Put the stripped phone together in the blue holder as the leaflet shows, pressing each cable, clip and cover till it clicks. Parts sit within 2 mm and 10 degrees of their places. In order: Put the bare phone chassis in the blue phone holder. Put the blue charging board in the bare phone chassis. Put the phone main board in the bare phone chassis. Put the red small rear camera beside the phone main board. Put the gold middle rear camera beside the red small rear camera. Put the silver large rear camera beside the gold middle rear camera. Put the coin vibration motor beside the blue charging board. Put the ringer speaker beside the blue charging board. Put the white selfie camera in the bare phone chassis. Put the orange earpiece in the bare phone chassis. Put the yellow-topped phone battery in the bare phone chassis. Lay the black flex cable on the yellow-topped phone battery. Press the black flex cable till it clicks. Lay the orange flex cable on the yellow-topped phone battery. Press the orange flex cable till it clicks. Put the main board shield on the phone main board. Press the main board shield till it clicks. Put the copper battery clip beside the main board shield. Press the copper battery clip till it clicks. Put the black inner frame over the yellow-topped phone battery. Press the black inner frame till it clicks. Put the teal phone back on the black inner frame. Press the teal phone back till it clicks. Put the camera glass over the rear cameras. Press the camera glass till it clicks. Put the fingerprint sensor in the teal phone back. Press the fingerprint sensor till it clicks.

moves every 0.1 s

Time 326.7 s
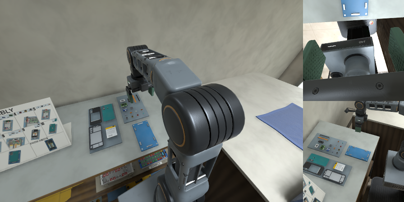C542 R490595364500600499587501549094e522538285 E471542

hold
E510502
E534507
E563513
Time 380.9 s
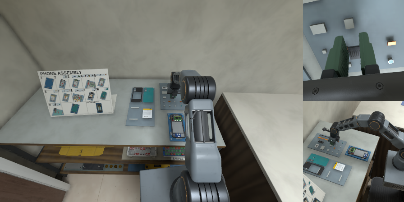C546 R542660412501598520600500499019e541569330 E494547

R506490448499500499500
R507494446498500498500
R507497445
R506499445498500499500
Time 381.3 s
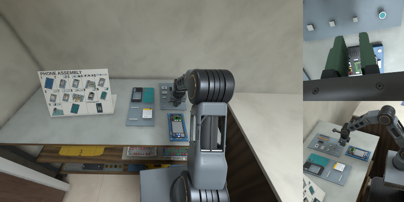C546 R545657389503598518600498499019e542554317 E494547

R506500445498500499500
R506501446498500498500
R506503446498500498500
R506504447498500499500
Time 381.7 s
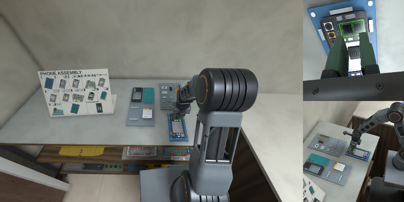C546 R547658367505599516600495499019e542545304 E494547

R506505449498500499500
R505507453
R504508460499500499500
R503511470
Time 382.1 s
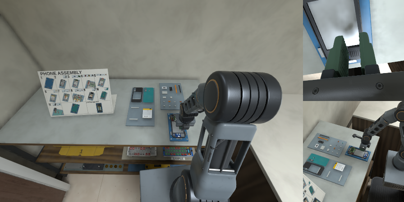C546 R549660348506599515600494499019e543541294 E494547

R503513480
R502512489499500500500
R501509496
R500505499
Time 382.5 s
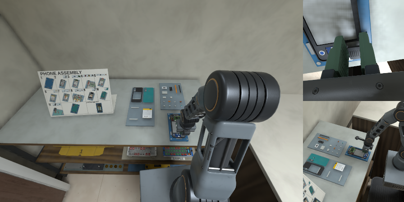C546 R550665344506599514600494500019e543541295 E494547

hold
hold
R499502500500501500500
R499505500
R499505500
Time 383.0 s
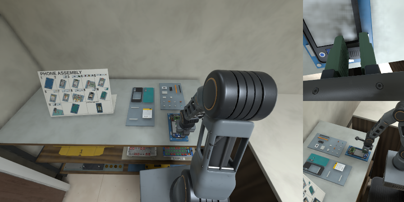C546 R550666344506599514600494499019e543542296 E494547

R500503500
hold
R500501501
hold
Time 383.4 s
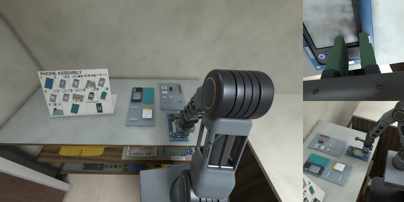C546 R549667344506599514600494499019e543542297 E494547

R499500501
R499500501
R499500500500500500504
R500501500
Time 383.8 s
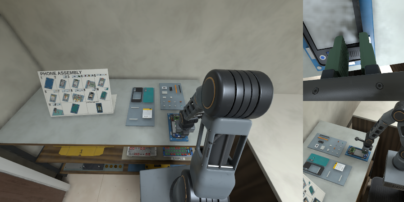C546 R549667344506599514600494499019e543542298 E494547

R500500500
R500498500
R500496500
R500494500
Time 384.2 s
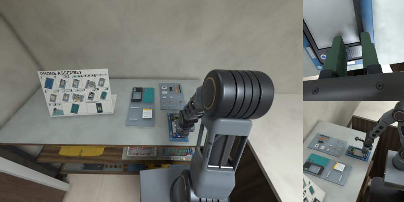C546 R549666344506599514600494499023e543542297 E494547

R500493500
R500495500
hold
hold
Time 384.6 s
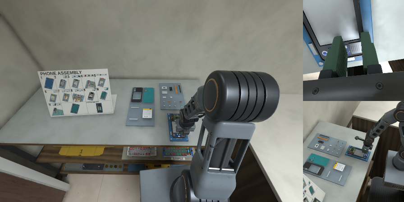C546 R549664344506599514600494499023e543541295 E494547

R500495504500500500495
R500489511
R499486525501500501500
R498488539502500501500
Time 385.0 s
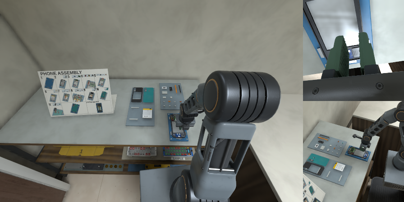C546 R549660352505599515600495499018e543541294 E494547

R498492549503500501500
R498495553503500501500
R497497553503500502500
R497499554503500502500
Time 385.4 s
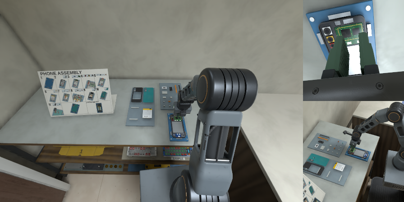C546 R548658373503598519600497498018e543546305 E494547

R498501553504499501500
R498502553504499501500
R498503552504500501500
R498505551503500502500
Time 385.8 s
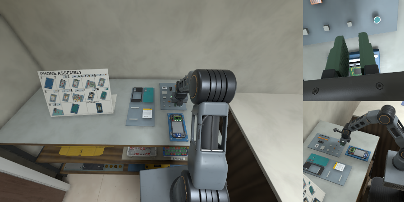C546 R547659396502597523600499499018e543554317 E494547

R498507546503500501500
R499509539503500501500
R499512528
R500513519
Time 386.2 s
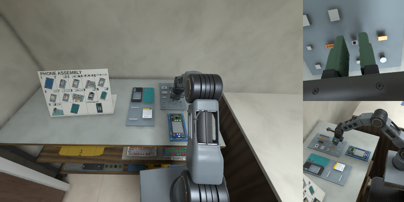C546 R546664410500597526600500499018e543565327 E494547

R500512510501500500500
R500509504
hold
R500502500
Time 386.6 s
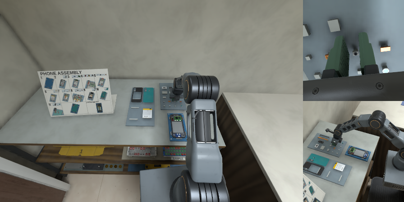C546 R546667412500596526600500499018e543568330 E494547

hold
hold
R500500500500500500490
hold
hold
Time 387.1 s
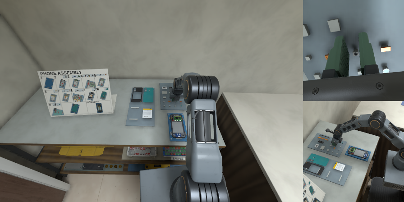C546 R546667412500596527600500499017e543568330 E494547

hold
hold
hold
R500498499
R500491498501500501497
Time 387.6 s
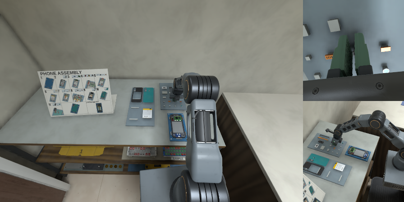C546 R546667412500596527600500499008e543568330 E494547

R499484494502500501500
R498478481503500502500
R496476466504500504500
R495483455505500505500
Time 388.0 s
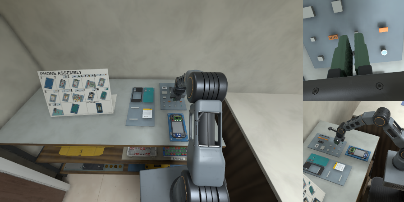C546 R545659404497595531600503499008e543559322 E494547

R495494450505500505500
R494503453505500505500
R495508460504500505500
R496514471503500504500
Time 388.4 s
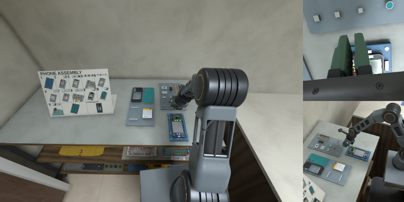C546 R543658385491592538599511499008e544549310 E494547

R498517482502500502500
R499515491
R500511497
hold
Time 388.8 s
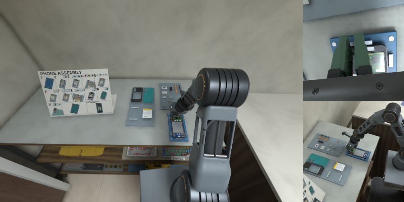C546 R543664380489591540599512499008e544549310 E494547

R500502500
hold
hold
R500502500501500500500
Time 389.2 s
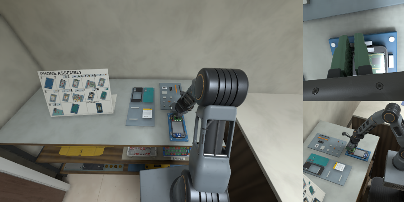C546 R543665380489591539599512499008e544550311 E494547

R501504500
R501504500
R500503500
hold
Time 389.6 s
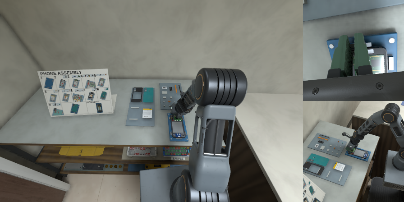C546 R543666380489591540599512499008e544550312 E494547

hold
R501500499
hold
hold
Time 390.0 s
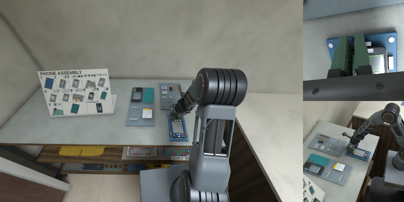C546 R543666380489591540599512499008e544550312 E494547

R501500500500500500504
hold
hold
hold
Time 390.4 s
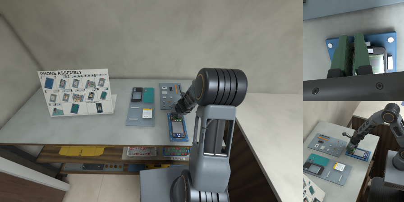C546 R543666380489591540599512499012e544550312 E494547

hold
R500498500
R500496500
R500494500
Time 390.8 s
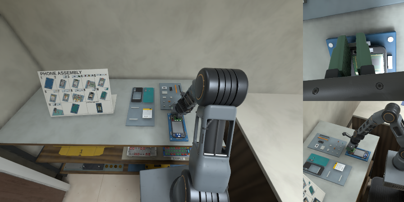C546 R543665380489591540599512499012e544550311 E494547

R500493500
hold
hold
R500500500
hold
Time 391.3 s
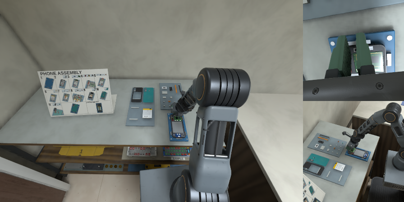C546 R543664380489591540599512499012e544549310 E494547

R500498500500500500513
R499493503499500499500
R498487508498500499500
R495487521496500498500
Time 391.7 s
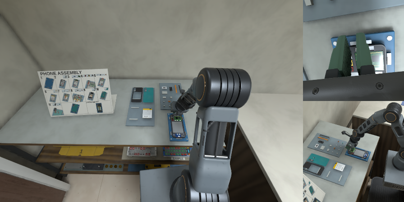C546 R543661381490591539599511499013e544548309 E494547

R494489532495500497500
R492495541493500495500
R491500546491500495500
R491506546491500495500
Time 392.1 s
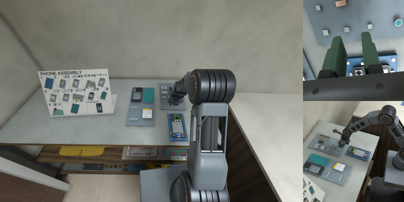C546 R539658397495595530600506499025e541555318 E494547

R492510541493500496500
R494512531495500497500
R496516521496500498500
R498516512
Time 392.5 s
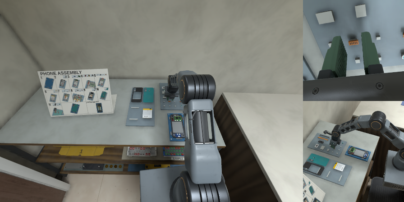C546 R537664411500598520600501499025e539568329 E494547

R499512505
R499506502
hold
R500501500
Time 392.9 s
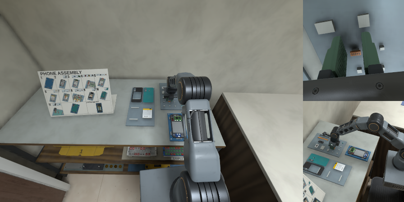C546 R536667412500598520600501499025e539571331 E494547

hold
R500500500500500500488
R500500500
hold
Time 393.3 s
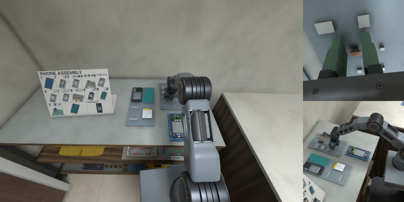C546 R536667412500598520600501499020e539571331 E494547

hold
hold
R501494499
R501486497501500500497
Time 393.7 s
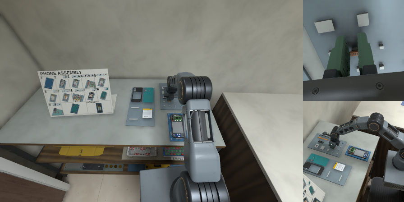C546 R537666412500598520600501499015e539570331 E494547

R505479486502500501500
R510476471504500502500
R514480459505500502500
R516489452506500503500
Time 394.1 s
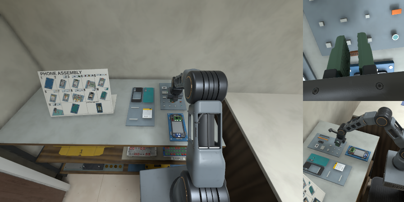C546 R541657399497596526600503499015e541558321 E494547

R516500452505500503500
R516506456504501502500
R512511466503501502500
R507516476503500502500
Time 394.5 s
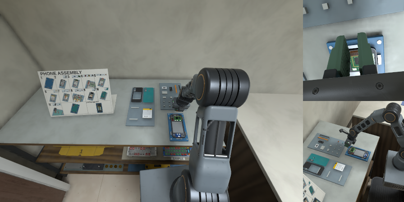C546 R547660383494594533600507498015e544549310 E494547

R504517487
R502513495
R501508499
hold
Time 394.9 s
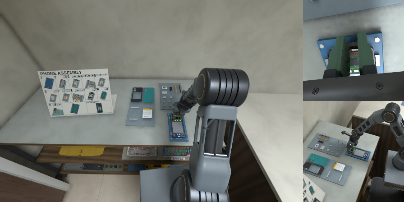C546 R547665380494594534600507499015e545550311 E494547

hold
R500500500
R500502500501500500500
R500504500
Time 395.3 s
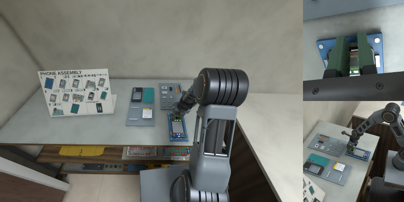C546 R547665380494594534600507499015e545550312 E494547

R499504500
R499503500
hold
hold
R501500499
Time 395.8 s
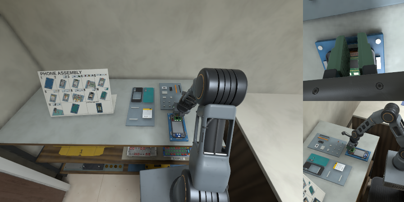C546 R547666380494594534600507499015e545551312 E494547

hold
R501500499
R501500500500500500504
hold
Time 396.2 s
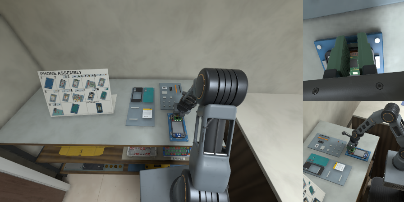C546 R548666380494594534600507499015e545551312 E494547

R500500500
R500498500
R500496500
R500494500
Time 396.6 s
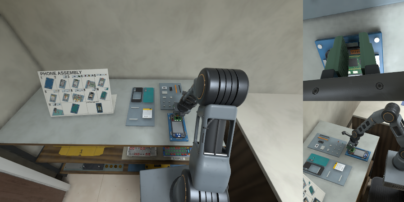C546 R548665380494594534600507499019e545550312 E494547

R500493500
R500495500
hold
R500500500
hold
R500499500500500500540
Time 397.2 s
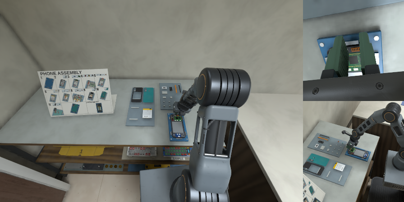C546 R548664380494594534600507499019e545550311 E494547

R496494500500497500540
R490488500500492499540
R482487500499487499540
R477489501498483499540
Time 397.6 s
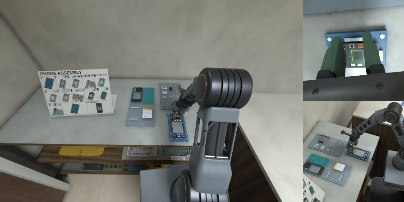C546 R544660380491594533599506509032e544548308 E494547

R475493501498481499540
R474495500499480499540
R475497500499481499540
R476498500498481499500
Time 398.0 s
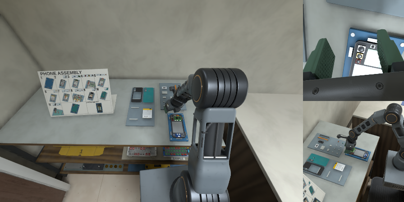C546 R533658380484595528593505536068e541548308 E494547

R477499500498481499500
R477499500499481499500
R478499500499481498500
R478499501499481498500
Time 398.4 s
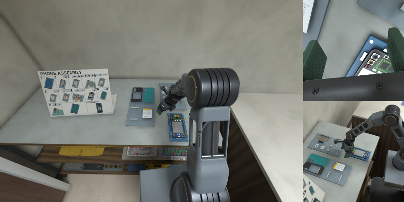C546 R523657380479596520580504560090e538549310 E494547

R478500500499481498500
R478501500500481499500
R479501500500481499500
R479501501500481498500
